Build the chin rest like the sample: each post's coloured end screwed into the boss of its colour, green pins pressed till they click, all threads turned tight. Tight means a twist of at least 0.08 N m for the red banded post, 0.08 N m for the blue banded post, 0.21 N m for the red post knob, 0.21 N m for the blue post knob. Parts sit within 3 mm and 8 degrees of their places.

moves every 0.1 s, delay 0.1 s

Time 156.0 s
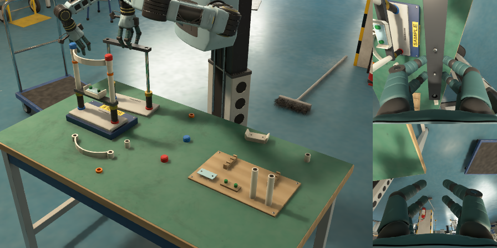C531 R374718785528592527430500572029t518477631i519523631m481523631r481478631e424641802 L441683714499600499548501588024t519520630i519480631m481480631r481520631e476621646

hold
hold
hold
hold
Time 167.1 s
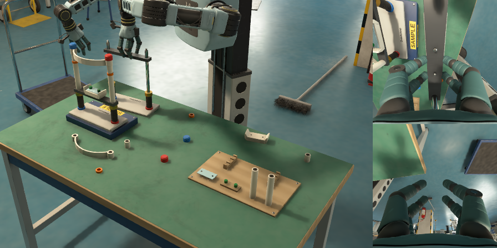C531 R374718785528592527430500572029t518477631i519523631m481523631r481478631e424641802 L441694714499600500548501588024t519520630i519480631m481480631r481520631e475626646

hold
L501501500
hold
L501501500
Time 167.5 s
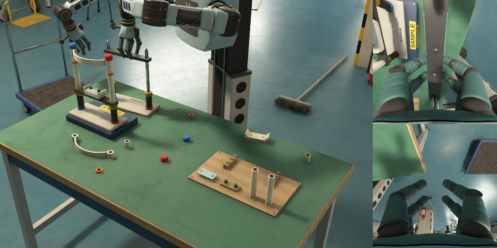C531 R374718785528592527430500572029t518477631i519523631m481523631r481478631e424641802 L441694714499600500548501588024t519520630i519480631m481480631r481520631e475626646

L501501500
hold
L501501500
L501501500
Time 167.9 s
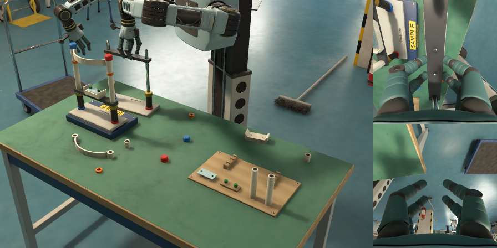C531 R374718785528592527430500572029t518477631i519523631m481523631r481478631e424641802 L441695714499600500548501588024t519520630i519480631m481480631r481520631e475626646

L501501500
L501501500
L501501500
L501501500
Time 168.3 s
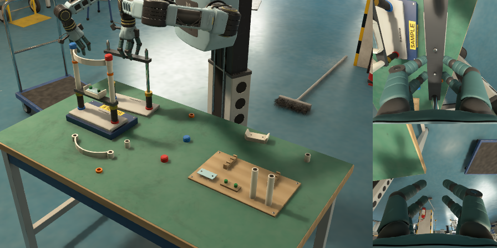C531 R374718785528592527430500572029t518477631i519523631m481523631r481478631e424641802 L441695714499600500548501588024t519520630i519480631m481480631r481520631e475627646

L501501500
L501501500
L501501500
L501501500
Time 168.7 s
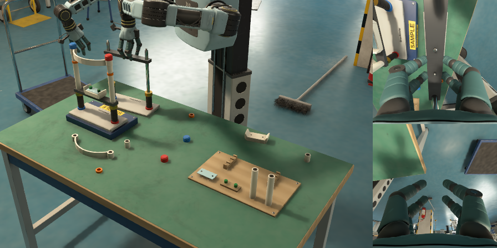C531 R374718785528592527430500572029t518477631i519523631m481523631r481478631e424641802 L441696714499600500548501588024t519520630i519480631m481480631r481520631e475627646

L501501500
hold
L501501500
L501501501
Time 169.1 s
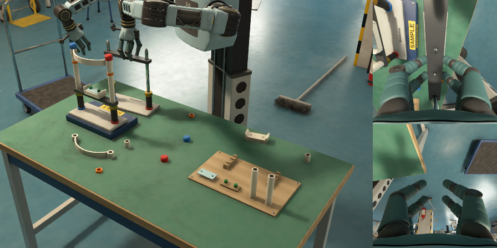C531 R374718785528592527430500572029t518477631i519523631m481523631r481478631e424641802 L441696714499600500548501588024t519520630i519480631m481480631r481520631e475627646

L501501501
L501501500
L501501500
hold
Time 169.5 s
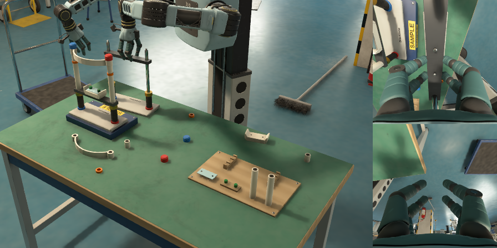C531 R374718785528592527430500572029t518477631i519523631m481523631r481478631e424641802 L441697714499600500548501588024t519520630i519480631m481480631r481520631e474627646

L501501500i500526487m500527487
hold
L501501500
L501501501
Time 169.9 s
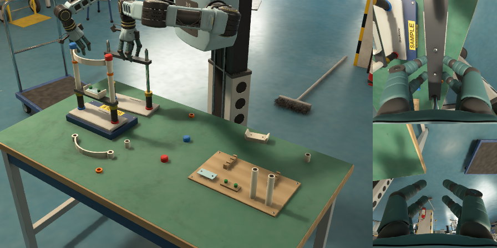C531 R374718785528592527430500572029t518477631i519523631m481523631r481478631e424641802 L441697714499600500548501588024t519520630i519480631m481480631r481520631e474627646

L501501501t500485495i500526487r500474488
hold
L501501500
L501501500
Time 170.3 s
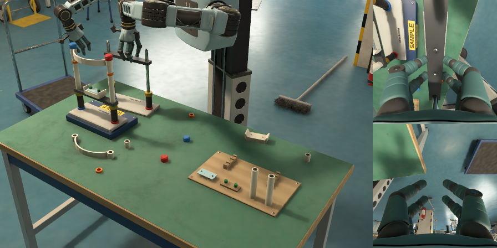C531 R374718785528592527430500572029t518477631i519523631m481523631r481478631e424641802 L441698714499600500548501588024t519520630i519480630m481480630r481520631e474628646

hold
hold
L501503500
L501516500
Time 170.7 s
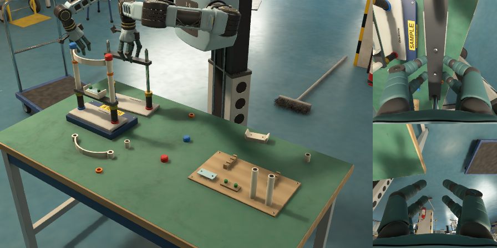C531 R374718785528592527430500572029t518477631i519523631m481523631r481478631e424641802 L441698714499600500548501588024t519520630i519480630m481480630r481520631e474628646

L501532501
L501550501
L501561501
L501564500
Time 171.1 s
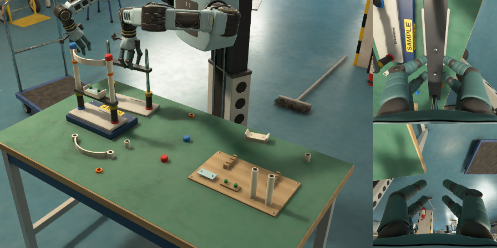C531 R374718785528592527430500572029t518477631i519523631m481523631r481478631e424641802 L441709714499600500548501588024t519520630i519480630m481480630r481520631e473632647

L501560500500500500500
L501548500
L501535501
L501520500i500527487m500527486r500473487
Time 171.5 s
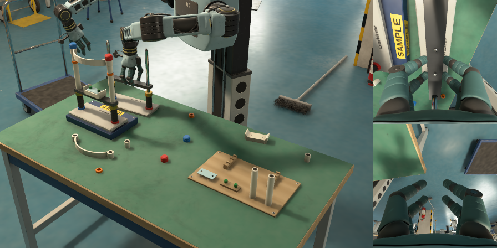C531 R374718785528592527430500572029t518477631i519523631m481523631r481478631e424641802 L441728714500600499548501588024t519520630i519480630m481480630r481520631e472642651

L501509500500500501500
hold
Lm500528486
Lt500484495r500472487
Li500528486
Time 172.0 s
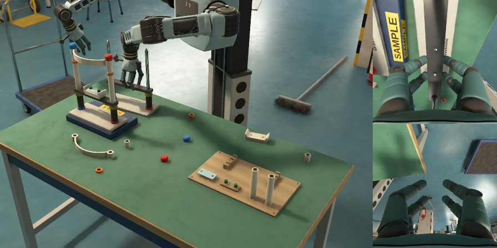C531 R374718785528592527430500572029t518477631i519523631m481523631r481478631e424641802 L441732714499600500548501588024t519520630i519480630m481480630r481520630e472645651

hold
L501501500t500492498i500515495m500515495r500485495
L501502500t500500499i500499500m500499500r500500499
Lt500502500i500498500m500498500r500502500
Lt500504500i500496500m500496500r500504500
L501501500t500510500i500490500m500490500r500510500
Lt500515500i500484500m500484500r500516500
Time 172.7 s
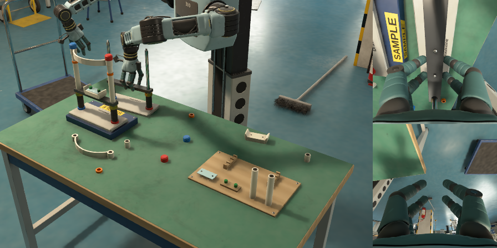C531 R374718786528592527430501572029t518477631i519523631m481523631r481478631e424641802 L440732714499600499548501588031t519524631i519477631m481477630r481524630e472645652

L502491500t500512500i500488500m500488500r500512500
L502476499
L502458497500496500500t500502500
L504442493500489500500
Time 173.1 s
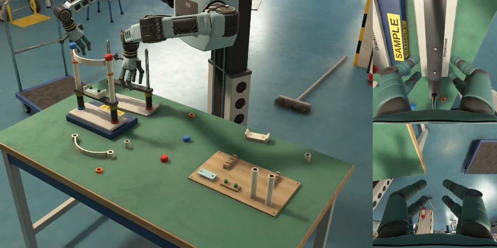C531 R374718786528592527430501572029t518477631i519523631m481523631r481478631e424641802 L441728714499600500548501588057t519537631i519464631m481464631r481536630e472644651

L506430488500481500500r500501501
L509422483500474500500
L511419480500470499500
L512418478500467499500e519456477
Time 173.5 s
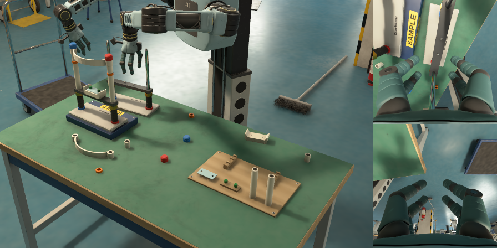C531 R374718785528592527430501572029t518477631i519523631m481523631r481478631e424641802 L442706710498600500528501596058t519537631i519463631m481463631r481537631e474633644

L514420473500464499500e524456475
L518424465500461499500
L524437453500458499500
L529454440500456499500
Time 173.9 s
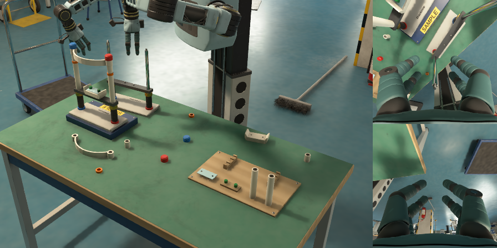C531 R374718786528592527430501572029t518477631i519523631m481523631r481478631e424641802 L446680701499600500488500599058t519537631i519463631m481463631r481538631e482618635

L533476430500456499500
L536496426500459499500
L537511424500461498500e561508449
L537520425500464498500e564514454
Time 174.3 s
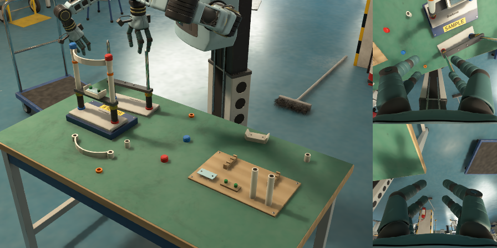C531 R374718785528592527430501572029t518477631i519523631m481523631r481478631e424641802 L456673679498600500443499582058t519537631i519463631m481463631r481538631e498613618

L537525425500465498500
L537527426499466499500
L537528425499466499500
L537527425499466499500
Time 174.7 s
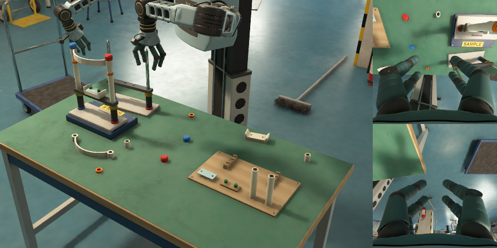C531 R374718785528592527430501572029t518477631i519523631m481523631r481478631e424641802 L467680654499600500416499554058t519537631i519463631m481463631r481537631e520619603

L537527425500466499500
L537528425499466499500
L537528425499466499500
L537528426499466499500
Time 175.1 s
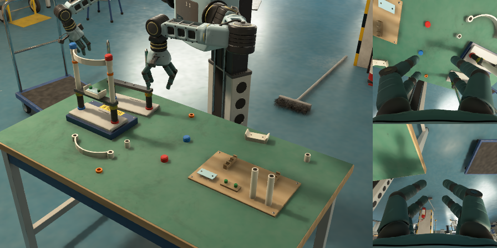C531 R374718785528592527430501572029t518477631i519523631m481523631r481478631e424641802 L478689629499600501402499519058t519537631i519463631m481463631r481537631e545631597

L537528426499466499500
L537528425499466499500
L537528425499466499500
L537528425499466499500e528515514
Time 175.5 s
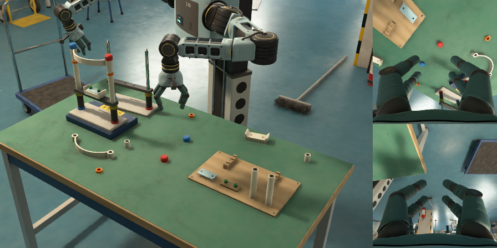C531 R374718785528592527430501572029t518477631i519523631m481523631r481478631e424641802 L489698605499600501402500481058t519537631i519463631m481463631r481537631e564641601

L536527427498467499500e518513511
L534525432498469499500
L530522439498473500500
L526520448499476500500
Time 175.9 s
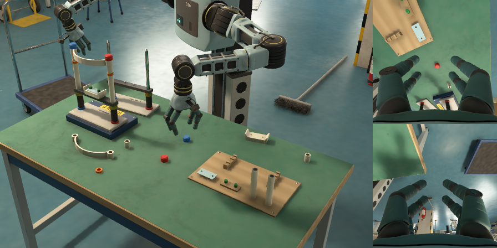C531 R374718785528592527430500572029t518477631i519523631m481523631r481478631e424641802 L499707582500600501415500447058t519537631i519463631m481463631r481538631e572646605

L521515461499482500500
L513508477
hold
hold
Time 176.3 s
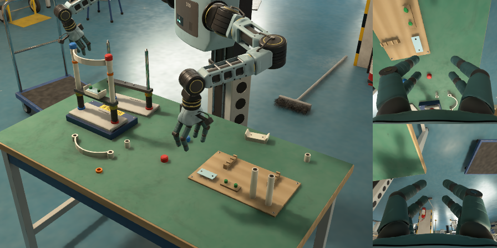C531 R374718785528592527430500572029t518477631i519523631m481523631r481478631e424641802 L505711569499600501427500432058t519537631i519463631m481463631r481538631e572646605

L502500500
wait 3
L500500501
L500500502
hold
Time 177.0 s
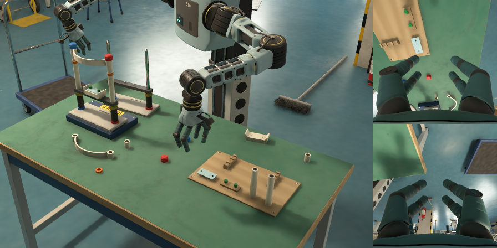C531 R374718785528592527430500572029t518477631i519523631m481523631r481478631e424641802 L505711569499600500427500432058t519537631i519463631m481463631r481538631e572646605

hold
hold
hold
B496495506
B490486515
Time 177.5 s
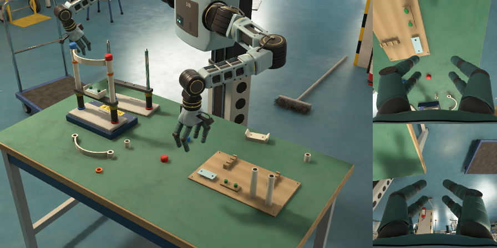C531 R374718785528592527430500572029t518477631i519523631m481523631r481478631e424641802 L505712569500600500427500432058t519537631i519463631m481463631r481538631e572646605

B483476526
B477467536
B472459544
B468452551
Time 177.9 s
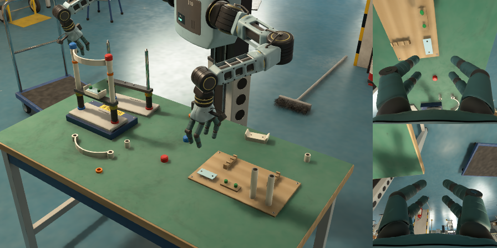C531 R372718785526592529425500566029t518477631i519523631m481523631r481478631e420641806 L517712579500600500432500427058t519537631i519463631m481463631r481538631e583646620

B465448555
B464446558
B464445558
B465447557
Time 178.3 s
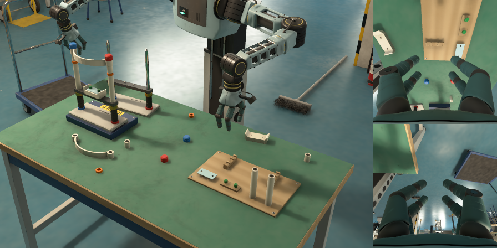C531 R366718786521592532416500554029t518477631i519523631m481523631r481478631e411641813 L543712605499600500444500417058t519537631i519463631m481463631r481538631e600646656

B467451553
B471457547
B475464539
B481473529
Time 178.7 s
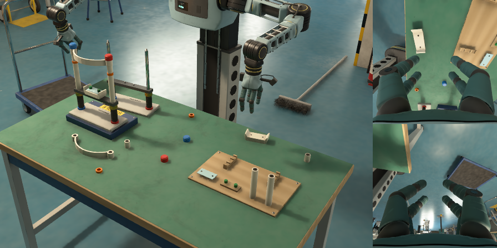C531 R361718785516592535408501540029t518477631i519523631m481523631r481478631e400641819 L564711635499600500458500409058t519537631i519463631m481463631r481537631e612646693

B488482519
B495492509
hold
hold
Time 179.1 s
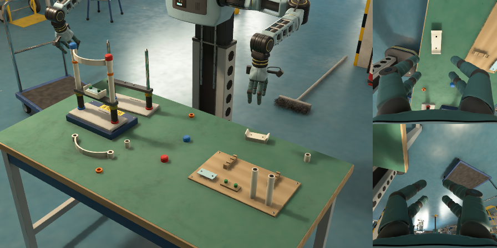C531 R358718785513592536406501534029t518477631i519523631m481523631r481478631e396641821 L570711648500600500464499407058t519537631i519463631m481463631r481537631e615646709

hold
hold
hold
hold
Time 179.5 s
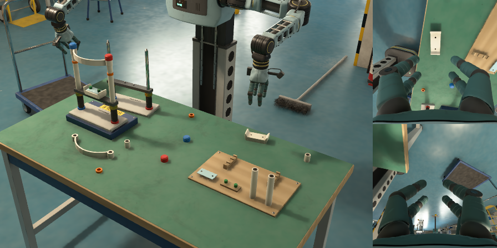C531 R359718784513592536406500534029t518477631i519523631m481523631r481478631e396641821 L571712647499600500464500407058t519537631i519463631m481463631r481538631e616646709

hold
hold
L501512500
L501525500
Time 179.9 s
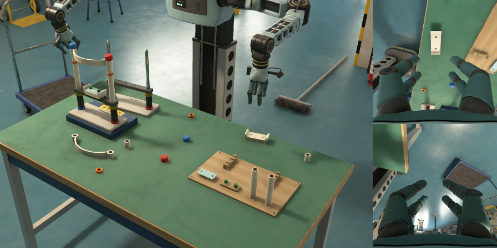C531 R358718784513592536406500534029t518477631i519523631m481523631r481478631e396641821 L570712647499600500464500407058t519537631i519463631m481463631r481537631e616646709

L501543499
L501554498
L501561498
L501560498
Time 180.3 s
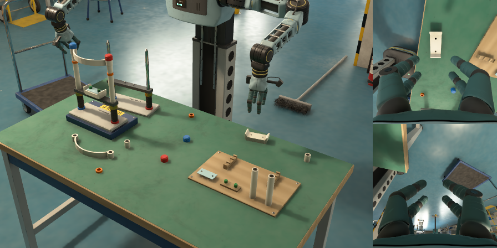C531 R358718784513592536406500534029t518477631i519523631m481523631r481478631e396641821 L570723647500600500464500407058t519537631i519463631m481463631r481538631e613645706

L501552499
L501540500e484504484
L501524501e489505492
L501512501
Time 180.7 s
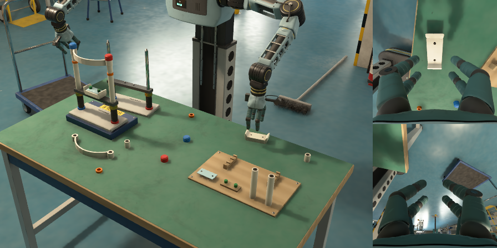C531 R358718784513592536406500534029t518477631i519523631m481523631r481478631e396641821 L571741646500600501464500407058t519537631i519463631m481463631r481538631e607645699

hold
hold
hold
hold
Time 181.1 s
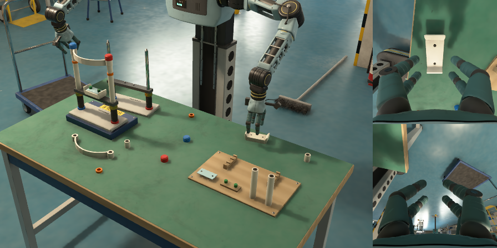C531 R359718784513592536406500534029t518477631i519523631m481523631r481478631e396641821 L571744646499600500464500407058t519537631i519463631m481463631r481538631e606646698

L500512502t500498500i500503500m500504500r500497499
L500524502500499499500t500491500i500513499m500513499r500487498
L500532502t500497500i500505500m500505500r500496499
L500531501t500490499i500514498m500514498r500486498
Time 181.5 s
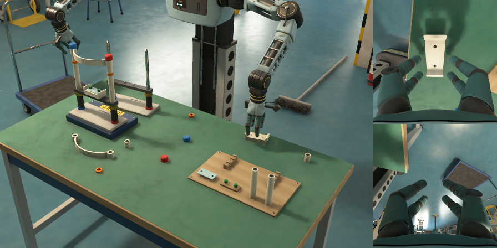C531 R359718784513592536406500534029t518477631i519523631m481523631r481478631e396641821 L571749646500600500464500407047t519532631i519469630m481470630r481531630e605646697

L501522500499500500500t500502501i500496501m500496501r500503501
Lt500503501
L501504501i500492501m500492501r500506501
Li500496500m500496500
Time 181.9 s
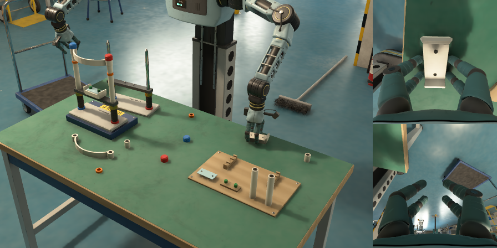C531 R358718784513592536406500534029t518477631i519523631m481523631r481478631e396641821 L571756646500600500465500406048t519533631i519469631m481469631r481532631e601648694

Lr500501500
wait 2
L500500500t500495500i500505500m500505500r500495500
L500501499e499504500
Lt500495500i500505500m500505500r500495500
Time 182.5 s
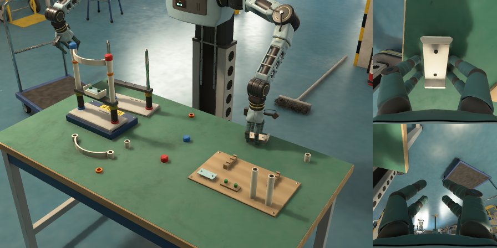C531 R358718784513592536406500534029t518477631i519523631m481523631r481478631e396641821 L571756646500600500465500406050t519533631i519467631m481467631r481533631e601648694

Lt500494500i500505500m500505500r500495500
Li500505500m500505500r500495500
Lt500499500i500505500m500501500
Lt500492497i500512497m500512497r500488497
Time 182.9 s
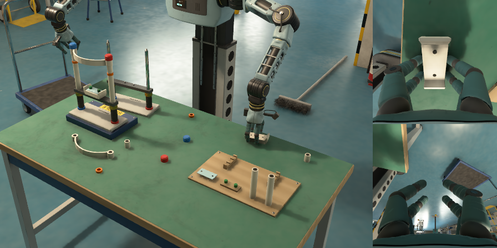C531 R358718784513592536406500534029t518477631i519523631m481523631r481478631e396641821 L571756645500600499465500406039t519527632i519472631m481472631r481527631e601649694

L500497501t500484494i500523492m500523492r500477492
L498485502500501500500t500481493i500527490m500527490r500473490
L493470504500504500500t500484495i500526491m500525491r500476491
L478457509500512500500i500525492m500525492r500477492
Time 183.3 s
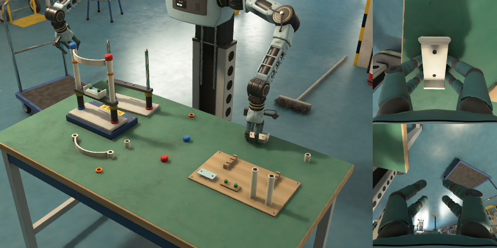C531 R358718784513592536406500534029t518477631i519523631m481523631r481478631e396641821 L570755646500600500464500407036t519525630i519473631m481473631r481525631e601649694

L462451516500521500500i500524492
L448448521500528500500t500485496m500524492
L441448523500532500500r500478492
L438449524500533500500
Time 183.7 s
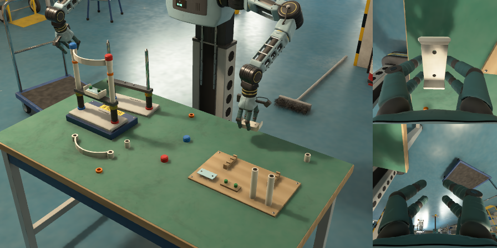C531 R359718784513592536406500534029t518477631i519523631m481523631r481478631e396641821 L560741650500600499448499415036t519525630i519473631m481473631r481525631e606646698

L437449525500534500500
L436449525501534500500
L436449526501535500500e473489478
L436449526501535500500e468487478
